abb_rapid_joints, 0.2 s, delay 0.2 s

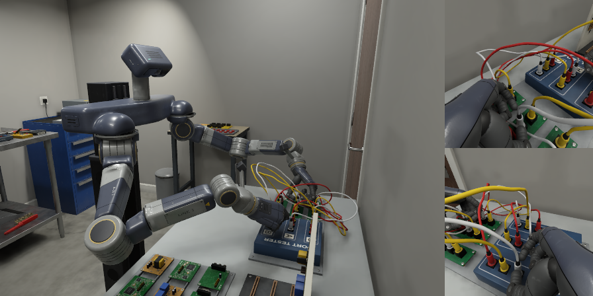R joints 54 62 -75 95 74 -54 37, 550 -104 60, -6 62 -78, 99 13 3, 8, tips 18 31 107, 18 63 108, 7 45 64, -10 43 57, -21 38 55. L joints 34 69 -67 65 93 -61 5, 612 75 48, -24 -52 -82, -91 42 -1, 16, tips 17 -25 106, 17 -68 108, 6 -44 79, -10 -41 66, -21 -39 59. Torso joints 496. Base. Camera 684 -917 508, -33 91 -26, 94 34 0
T_ROB_R: MoveAbsJ [53.8,61.7,-75.0,95.3,74.1,-54.0,37.1], vmax, fine, tool0;
T_ROB_R: g_MoveTo 8.2;
T_ROB_R: Set_thumb [18.3,30.6,106.8];
T_ROB_R: Set_index [17.9,63.0,108.3];
T_ROB_R: Set_middle [6.7,44.7,64.1];
T_ROB_R: Set_ring [-10.1,42.6,57.3];
T_ROB_R: Set_little [-20.9,38.2,54.5];
T_ROB_L: MoveAbsJ [34.0,68.5,-67.4,65.2,92.9,-61.0,5.2], vmax, fine, tool0;
T_ROB_L: g_MoveTo 15.7;
T_ROB_L: Set_thumb [16.6,-25.5,106.3];
T_ROB_L: Set_index [17.1,-68.2,107.5];
T_ROB_L: Set_middle [5.9,-44.2,78.9];
T_ROB_L: Set_ring [-9.9,-40.8,65.7];
T_ROB_L: Set_little [-21.2,-39.2,59.3];
Set_torso [495.9];
Set_base [0.0,0.0,0.0];

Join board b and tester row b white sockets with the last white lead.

T_ROB_R: MoveAbsJ [46.0,75.5,-76.8,94.3,71.7,-62.3,28.8], vmax, fine, tool0;
T_ROB_R: g_MoveTo 10.0;
T_ROB_R: Set_thumb [17.3,29.3,106.7];
T_ROB_R: Set_index [17.7,65.3,108.3];
T_ROB_R: Set_middle [5.7,43.2,73.7];
T_ROB_R: Set_ring [-10.0,41.7,63.4];
T_ROB_R: Set_little [-21.2,39.4,59.6];
T_ROB_L: MoveAbsJ [30.5,82.5,-80.0,78.5,67.4,-63.5,29.7], vmax, fine, tool0;
T_ROB_L: g_MoveTo 10.3;
T_ROB_L: Set_thumb [17.8,-29.6,106.4];
T_ROB_L: Set_index [18.0,-64.6,108.1];
T_ROB_L: Set_middle [5.9,-44.0,76.2];
T_ROB_L: Set_ring [-10.6,-41.3,65.2];
T_ROB_L: Set_little [-20.8,-39.3,59.4];
Set_torso [496.8];
